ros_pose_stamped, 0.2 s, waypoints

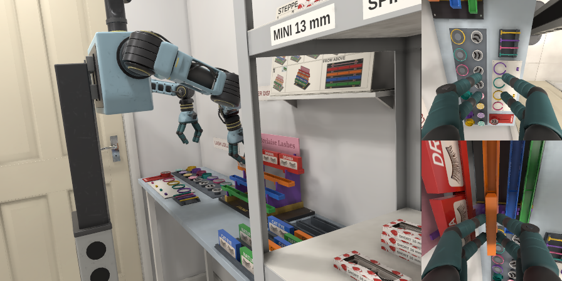R 508 60 168, 24 1 -97, -97 -1 -24, 11, tips 18 -14 130, 19 13 131, -19 13 131, -19 -14 130. L 368 295 244, 1 0 -100, -100 -1 -1, 32, tips 19 24 131, 19 -24 132, -19 -25 132, -19 24 131. Base. Camera -145 -1118 451, 39 91 -14, 91 -41 -9
right_pose: {position: {x: 0.5085, y: 0.0602, z: 0.1684}, orientation: {x: -0.705, y: 0.699, z: -0.084, w: 0.089}}
right_gripper: {position: 0.0109}
right_thumb: {thumb_x: 0.0184, thumb_y: -0.0140, thumb_z: 0.1302}
right_index: {index_x: 0.0186, index_y: 0.0130, index_z: 0.1310}
right_middle: {middle_x: -0.0186, middle_y: 0.0128, middle_z: 0.1307}
right_ring: {ring_x: -0.0186, ring_y: -0.0142, ring_z: 0.1304}
left_pose: {position: {x: 0.3683, y: 0.2946, z: 0.2442}, orientation: {x: -0.709, y: 0.705, z: -0.003, w: 0.002}}
left_gripper: {position: 0.0318}
left_thumb: {thumb_x: 0.0186, thumb_y: 0.0242, thumb_z: 0.1308}
left_index: {index_x: 0.0186, index_y: -0.0238, index_z: 0.1315}
left_middle: {middle_x: -0.0186, middle_y: -0.0245, middle_z: 0.1316}
left_ring: {ring_x: -0.0186, ring_y: 0.0240, ring_z: 0.1313}
base: {forward: 0.0000, left: 0.0000, turn_left: 0.000}

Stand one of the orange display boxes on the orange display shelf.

right_pose: {position: {x: 0.5080, y: 0.0596, z: 0.1698}, orientation: {x: -0.705, y: 0.699, z: -0.084, w: 0.089}}
right_gripper: {position: 0.0000}
right_thumb: {thumb_x: 0.0184, thumb_y: -0.0150, thumb_z: 0.1302}
right_index: {index_x: 0.0186, index_y: 0.0120, index_z: 0.1310}
right_middle: {middle_x: -0.0186, middle_y: 0.0119, middle_z: 0.1307}
right_ring: {ring_x: -0.0186, ring_y: -0.0152, ring_z: 0.1304}
left_pose: {position: {x: 0.3683, y: 0.2945, z: 0.2443}, orientation: {x: -0.709, y: 0.705, z: -0.003, w: 0.002}}
left_gripper: {position: 0.0315}
left_thumb: {thumb_x: 0.0185, thumb_y: 0.0243, thumb_z: 0.1307}
left_index: {index_x: 0.0186, index_y: -0.0237, index_z: 0.1316}
left_middle: {middle_x: -0.0186, middle_y: -0.0244, middle_z: 0.1316}
left_ring: {ring_x: -0.0186, ring_y: 0.0239, ring_z: 0.1313}
base: {forward: 0.0001, left: 0.0000, turn_left: 0.000}
